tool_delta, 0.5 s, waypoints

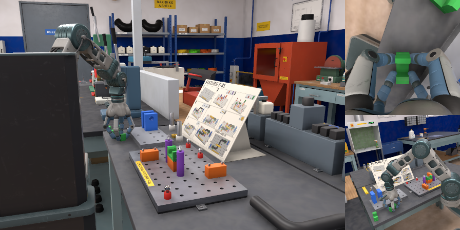R -251 379 1276, 0 100 0, 100 0 -2, 39, tips 0 -28 156, 30 0 157, 0 29 157, -29 0 157. Base. Camera 401, 0 22 98, 100 1 0

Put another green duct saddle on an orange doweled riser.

R453541447500500489485t500513495i480500491m500480491r520500491 B500500500
